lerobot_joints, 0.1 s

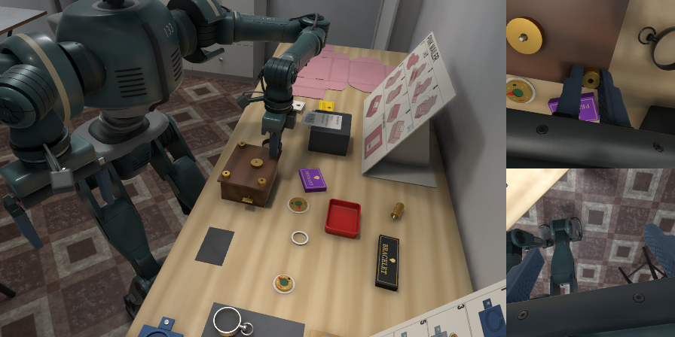R joints -10 115 22 122 -64 86 -142, 341 -339 219, 0 0 -100, 0 -100 0, 110. L joints 83 49 -86 124 -94 91 -83, 363 164 81, 0 0 -100, -37 93 0, 18. Torso joints 332. Base. Camera 804 -472 646, -48 60 -63, 77 64 2
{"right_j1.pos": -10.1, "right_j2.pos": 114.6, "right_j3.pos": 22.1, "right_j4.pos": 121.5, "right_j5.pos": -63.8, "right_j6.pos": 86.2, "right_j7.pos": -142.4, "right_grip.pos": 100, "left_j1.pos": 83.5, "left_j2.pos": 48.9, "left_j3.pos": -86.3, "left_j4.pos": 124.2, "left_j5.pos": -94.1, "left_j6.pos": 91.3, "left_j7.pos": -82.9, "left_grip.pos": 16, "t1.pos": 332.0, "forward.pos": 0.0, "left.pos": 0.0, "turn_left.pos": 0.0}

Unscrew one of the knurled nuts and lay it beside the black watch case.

{"right_j1.pos": -10.1, "right_j2.pos": 114.6, "right_j3.pos": 22.0, "right_j4.pos": 121.5, "right_j5.pos": -63.8, "right_j6.pos": 86.2, "right_j7.pos": -142.4, "right_grip.pos": 100, "left_j1.pos": 82.3, "left_j2.pos": 48.9, "left_j3.pos": -85.0, "left_j4.pos": 124.3, "left_j5.pos": -94.5, "left_j6.pos": 92.0, "left_j7.pos": -53.0, "left_grip.pos": 0, "t1.pos": 332.2, "forward.pos": -0.1, "left.pos": 0.0, "turn_left.pos": 0.0}
